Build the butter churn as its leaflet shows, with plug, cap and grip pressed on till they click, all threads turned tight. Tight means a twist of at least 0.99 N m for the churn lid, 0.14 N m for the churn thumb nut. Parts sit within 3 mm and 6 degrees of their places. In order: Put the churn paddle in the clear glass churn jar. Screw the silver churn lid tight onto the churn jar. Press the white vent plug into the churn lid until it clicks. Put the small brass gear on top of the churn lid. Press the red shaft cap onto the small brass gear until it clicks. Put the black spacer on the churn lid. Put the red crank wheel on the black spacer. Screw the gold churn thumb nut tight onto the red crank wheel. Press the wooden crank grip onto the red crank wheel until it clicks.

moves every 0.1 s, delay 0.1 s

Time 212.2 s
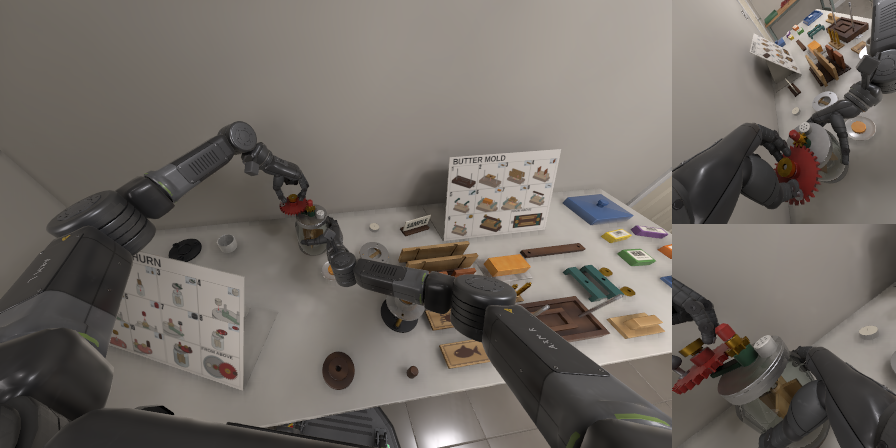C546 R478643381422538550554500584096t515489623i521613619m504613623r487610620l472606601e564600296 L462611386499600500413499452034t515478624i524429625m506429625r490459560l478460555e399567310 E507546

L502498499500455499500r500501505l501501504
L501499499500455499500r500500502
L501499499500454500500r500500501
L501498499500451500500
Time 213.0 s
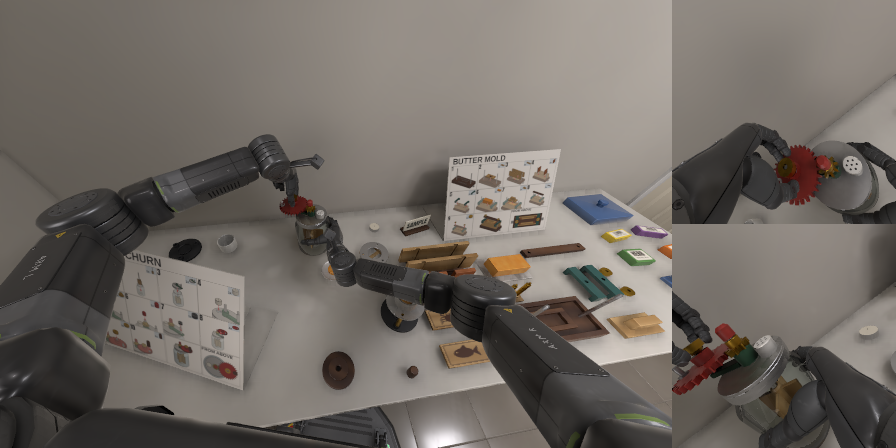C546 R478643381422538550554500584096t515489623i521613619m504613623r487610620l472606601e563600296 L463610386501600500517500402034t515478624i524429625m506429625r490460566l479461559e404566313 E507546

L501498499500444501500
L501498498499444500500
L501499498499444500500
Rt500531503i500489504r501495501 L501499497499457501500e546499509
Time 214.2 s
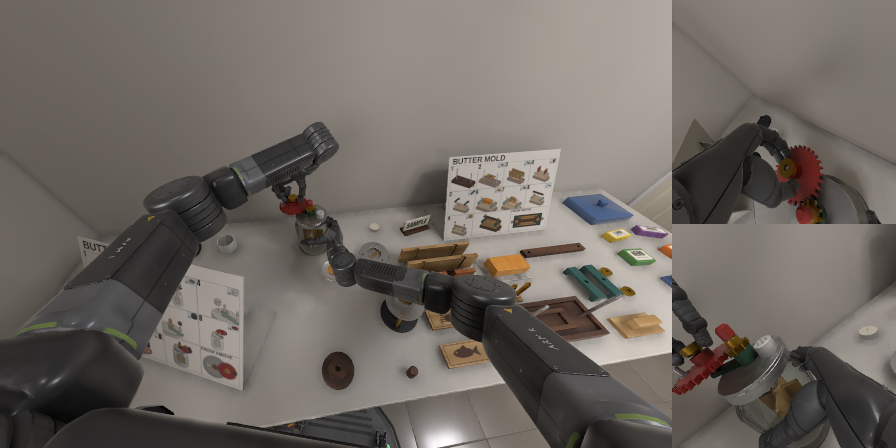C546 R477643380422537550554500584096t515489623i521613619m504613623r487610620l472606601e563600296 L462610386500600500597500475029t515475624i524430625m506432625r490460566l479461559e432566323 E507546

L501499499500505500500t499496500i500504500m500505500
L500499499500523500500t499496500i500504500m500503500
L500499499500542500500t500493498i499502499m500504498e458498492
L500499498500552500500t502482494i499507498m500509496r500499498l500499498
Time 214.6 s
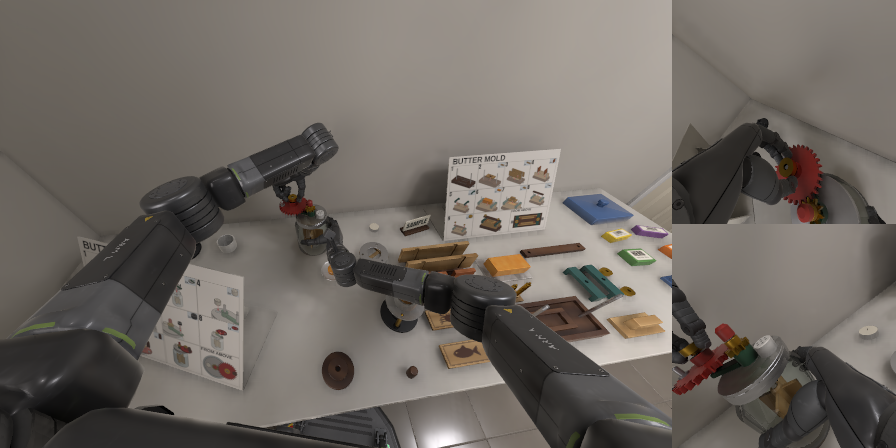C546 R477643380422537550554500584096t515489623i521613619m504613623r487610620l472606601e563600296 L462610386500600500590500456022t515472625i524434625m506435626r490460566l479461559e424566321 E507546

L501499499500554500500t503471489i498512496m500514494r500500497
L501499499500556500500t503471488i498514495m500514493l501500497
L501498499500556499500t502471488i498515495m500516493r500500497l501500498e454497480
L502498499500555499500r500500497l501500498
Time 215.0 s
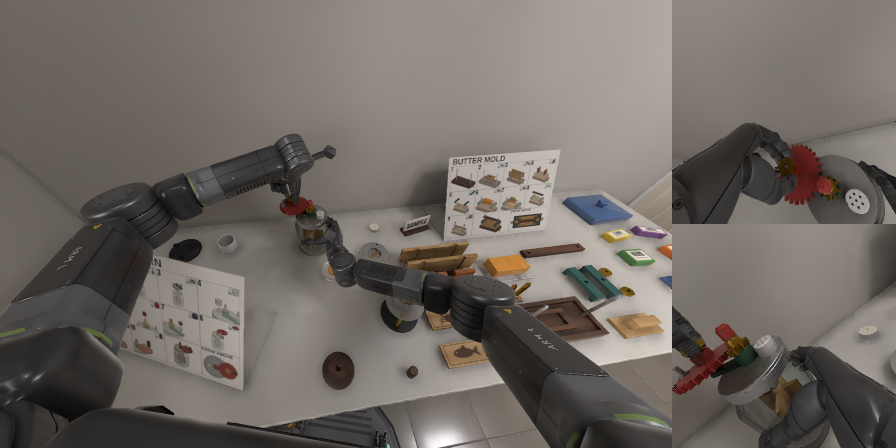C546 R477643381422537550554500584096t515489623i521613619m504613623r487610620l472606601e563601296 L462611386500600500535500406019t516470624i524435625m506436625r490460563l479460556e406566314 E507546

L503498499500554499500t501479493i498510497m499512495r500500497l500500498
L503498499501552500500t501480493r500500497l500500498e478498487
L503499499501548500500t502477492i498511497m499513495l500500498e487496492
L503499498500546499500t502474490i498513496m500514494r500499497l500499498
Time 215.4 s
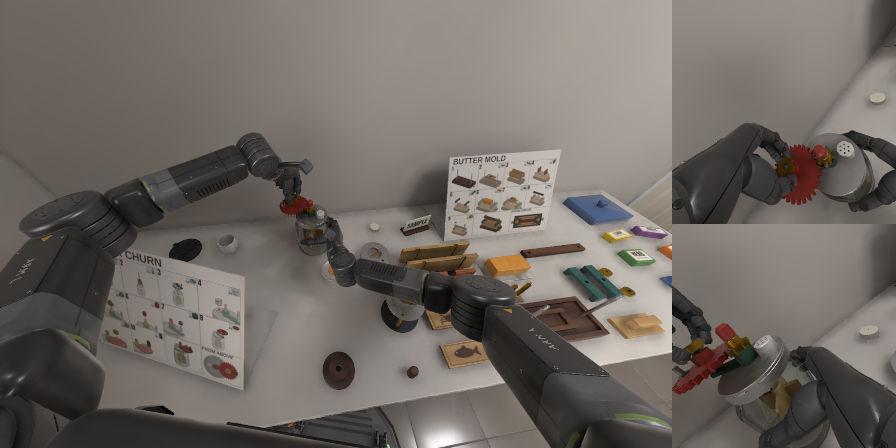C546 R478643381422537550554500584096t515489623i521613619m504613623r487610620l472606601e564600296 L463610386499600500465500406020t516470624i523435625m505436625r491460559l479460554e397564309 E507546

L503499498500545499500t503471488i498514495m500515493l500499498
L502499498500545500500
L502499498500547500500r499499499l500499499
L503499498500548500500i498514496
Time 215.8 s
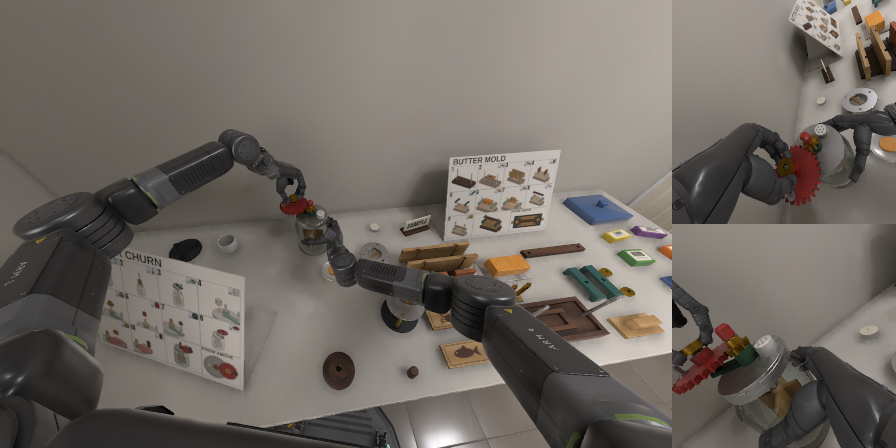C546 R478643381422537550554500584096t515489623i521613619m504613623r488610620l472606601e564601296 L463611387500600500422500438019t516470624i524435625m505436625r491459557l479459552e398566310 E507546

L503499498500548500500
L503499497500547500500t502471488r500498499
L503498497500538500500
L503498496499521500500
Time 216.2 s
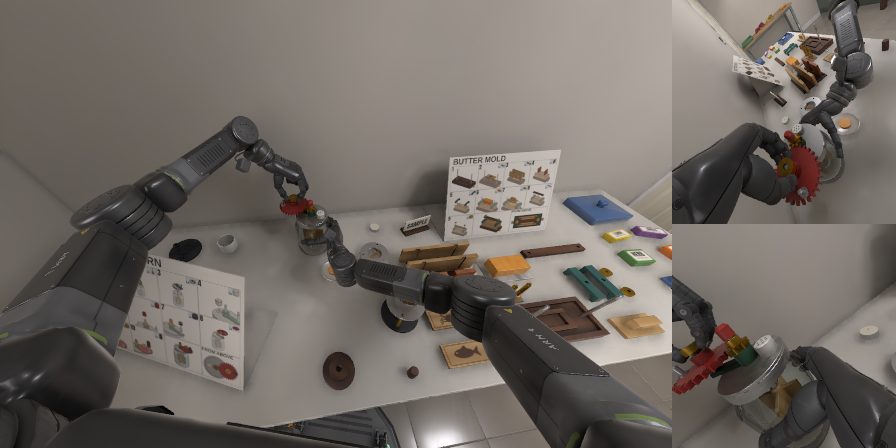C546 R478643380422537550554500584096t515489623i521613619m504613623r488610620l472606601e564601296 L463611387500600501400500497019t516470624i523435625m505437625r490458556l478459551e413566317 E507546

hold
hold
hold
L501498498500500500500
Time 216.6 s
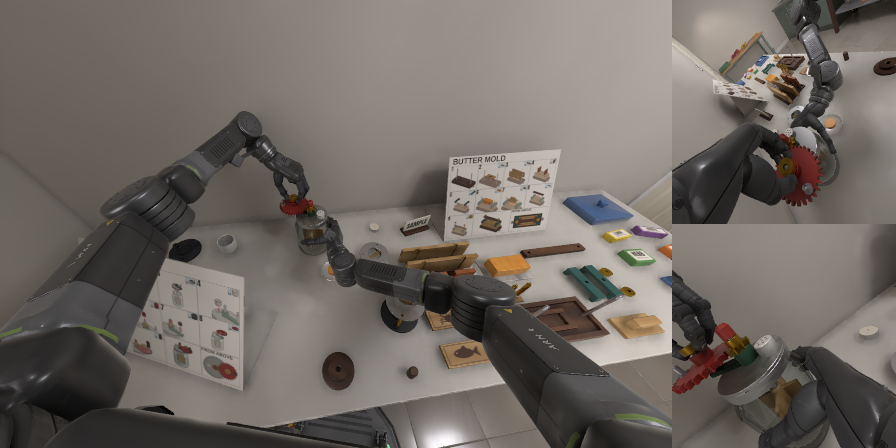C546 R478643380422537550554499584096t515489623i521613619m505613623r488610620l472606601e563601296 L463611387501600500401501515019t516470624i523435625m505437625r490457556l478458551e419565320 E507546

hold
hold
hold
Lt501473490i498513496m500513495
L502499496500500502500t500487497i499506499m500506498
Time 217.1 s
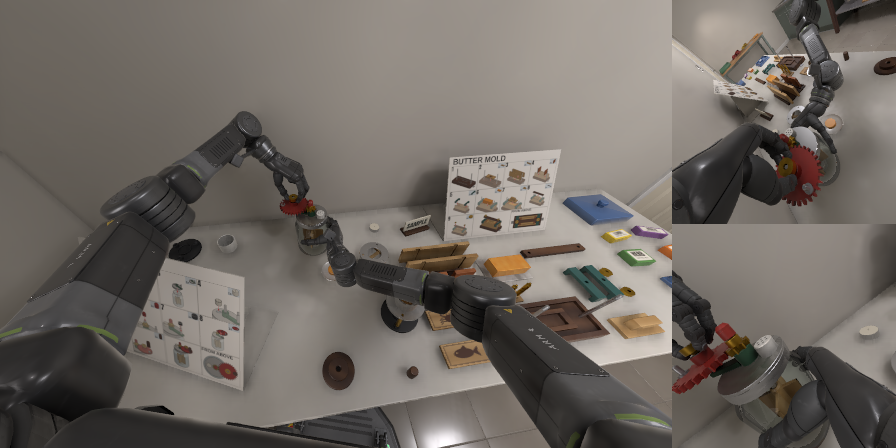C546 R478643380422537550554500584096t515489623i521613619m505613623r488610620l472606601e564601296 L463611387502600501401501515019t516470624i523435625m505437625r490457556l478458551e419565320 E507546

Lt500501500i500499500m500500499
L502499497499497501500m500499500
L501499498499483501500t500500499i500497500m500498500
L501499498500467501500t501500499i500497500m500497500
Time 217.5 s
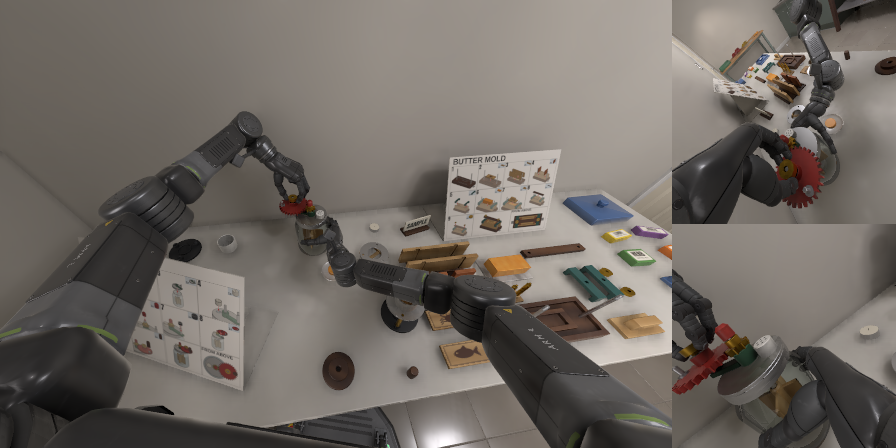C546 R477643380422537550554500584096t515489623i521613619m505613623r488610620l472606601e563601296 L463611387500600500400500507025t515475625i523434625m505436625r490457556l478458551e416566318 E507546

L500499497500456501500t501501499i500496500m500496500
L500498497500451500500t501503500i500496500m500494500r500502504l500501502e458501479
L501498498500451500500m501495500r500501503l500502505
L502499499501452499500r500502507l500501504
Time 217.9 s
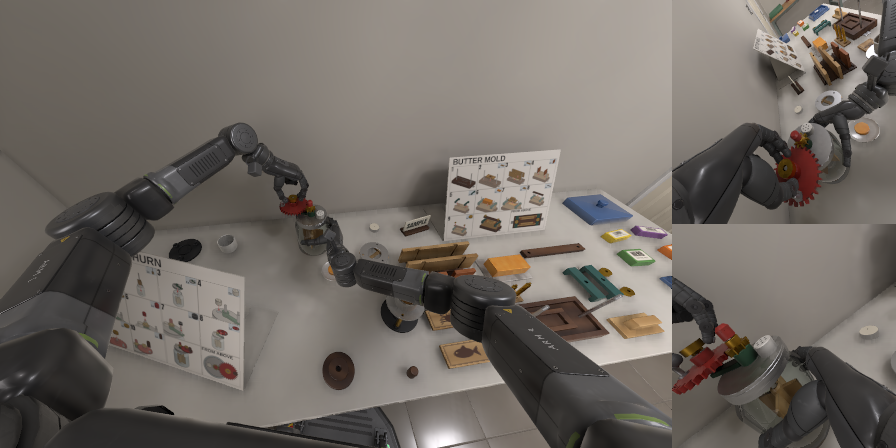C546 R478643380422538550554500584096t515489623i521613619m504613623r488610620l472606601e564601296 L463611386499600500411499454031t516477624i523430625m505431625r490458558l478459552e403568312 E507546

L502499499501454499500r500500504
L501498499500455500500t499500500r500500504l500500502
L501498499500453500500r500500502
L501499499500451500500r500500502
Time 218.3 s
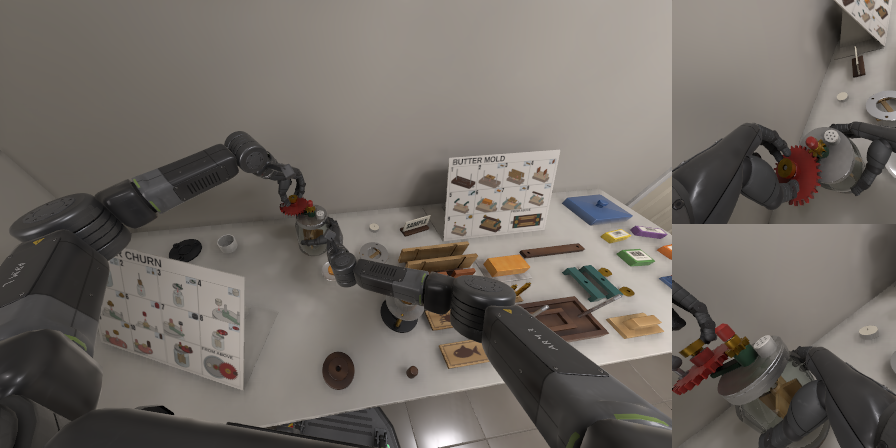C546 R478643381422537550554500584096t515489623i521613619m504613623r488610620l472606601e563601296 L463611386499600500463499407034t515478624i523429625m506429625r490459564l478460557e397565309 E507546

L501499499501449500500l501500502
L501498500501447500500r500500502
L501498500500447500500r500501501
L501499500500447500500r500501501l500501501
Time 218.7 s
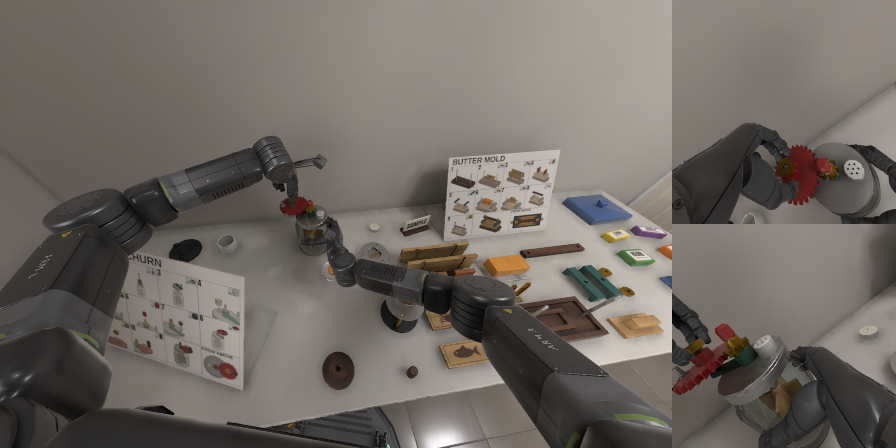C546 R478643381422537550554500584096t515489623i521613619m504613623r487610620l472606601e563601296 L463611387501600500532500405034t515478624i523429625m506429625r490459566l479460559e407566315 E507546

L501499499500447501500
L501499498499447501500e550501516
L501499498499450500500
L501498498499467501500
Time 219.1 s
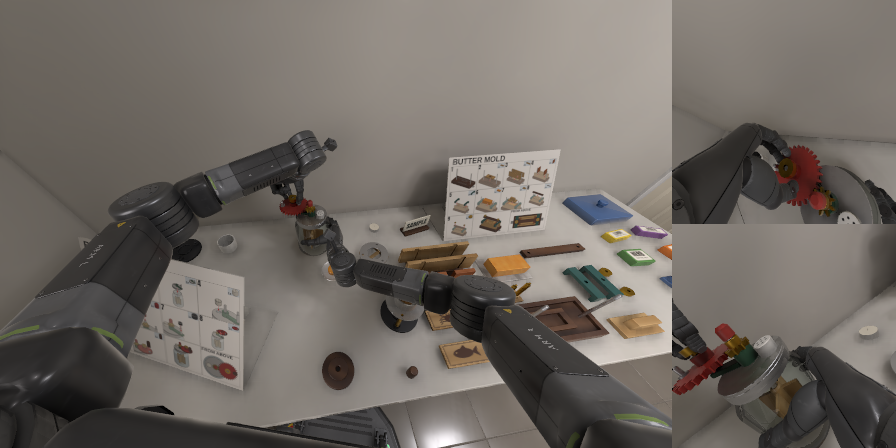C546 R477643381422537550554500584096t515489623i521613619m504613623r487610620l472606601e563601296 L462611387501600500586500448034t515478624i523429625m506429625r490460566l478461559e424567321 E507546

L501499497500486501500
L500499498
L500499498500500500500
hold
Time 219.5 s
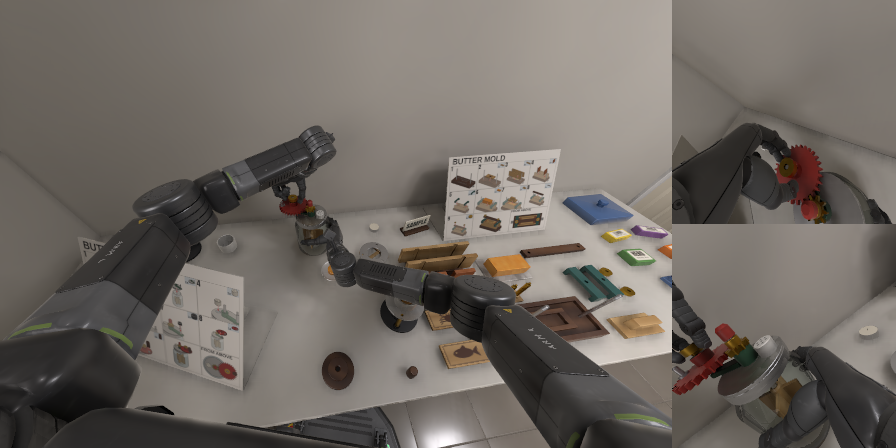C546 R477643381422537550554500584096t515489623i521613619m504613623r487610620l472606601e563601296 L462611386500600501591500460034t515478624i523429625m506429625r490460566l478461559e428567322 E507546

Lt500495500i500504500m500504500
L500499499
Li500504500m500504500
Lt500496500i500504500m500504500
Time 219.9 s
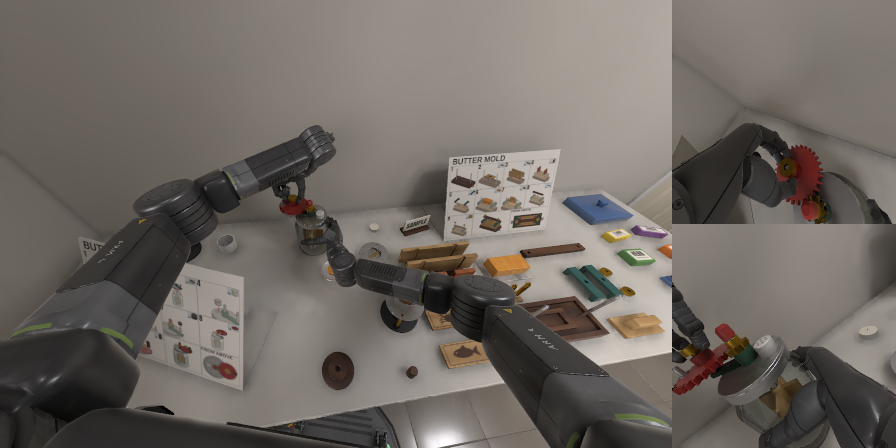C546 R477643380422537550554500584096t515489623i521613619m504613623r487610620l472606601e563601296 L462611386500600500591500460026t515474624i523433625m506433625r490460566l478461559e428567322 E507546

L500499499500509500500t500501500i500504500m500504500
L500499499500525500500i500505500m500504500e475497495
L500499499500538500500t500498500i500501500m500499500
L500498499500544500500t501486497i499505498m500504498r500500499l501500499
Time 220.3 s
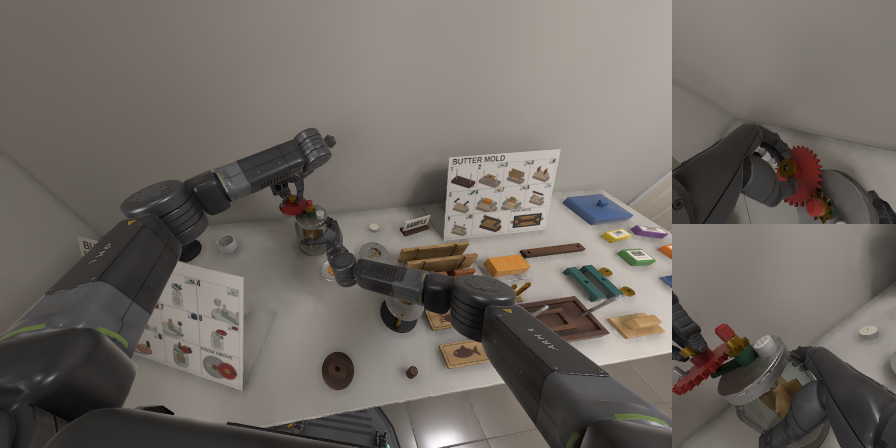C546 R477643380422537550554500584096t515489623i521613619m504613623r487610620l472606601e563601296 L462611387500600500576500435024t515475624i524435626m506436625r490460566l478461559e420567320 E507546

L501499498500539500500t502475492i498511496m500509496r500500497l501500497
L501499498500530500500t503469488i498516494m500514494
L501498499500523500500t502471489r500500497l501500497
L501498499500520499500i498517494r500500497l501499497
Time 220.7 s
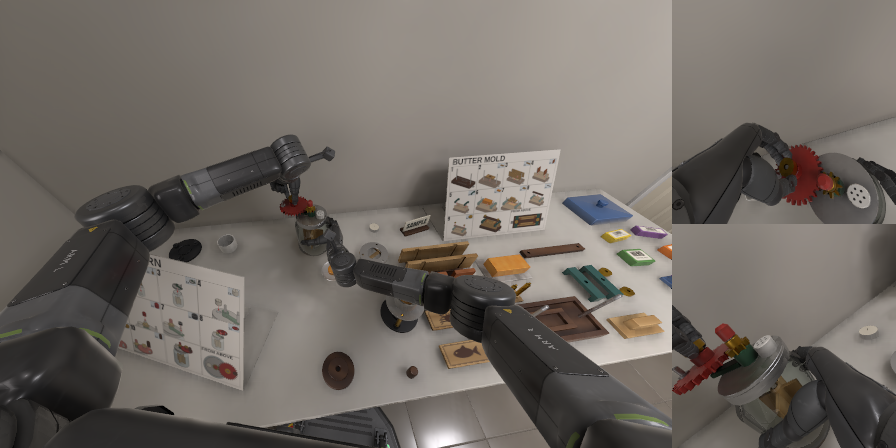C546 R477643381422537550554500584096t515489623i521613619m504613623r487610620l472606601e563601296 L462611386499600500540500408020t515471624i524435625m507437624r490460563l479461556e409567316 E507546

L501498499500520499500r500500497e484497493
L501498499500520500500i497516495r500500497l500500498
Ri499490504 L502498499500519500500r500500497l500500498
L502498499500519500500
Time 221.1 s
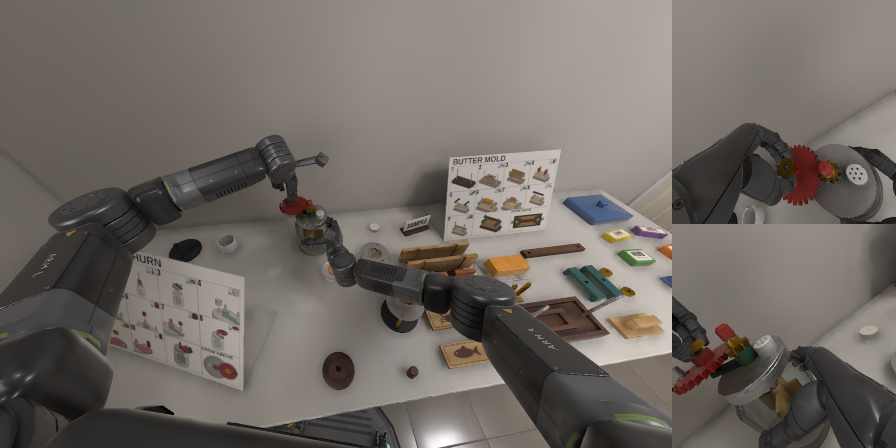C546 R477643380422537550554500584096t515489623i521614619m504613623r487610620l472606601e563601296 L462611387499600500514500401020t515471624i524436625m507437624r491460559l479461553e403566313 E507546

L502498498500520499500
L502498498500520500500t504471489r499499498l500499499
L502498499500520500500
L502499499500520500500
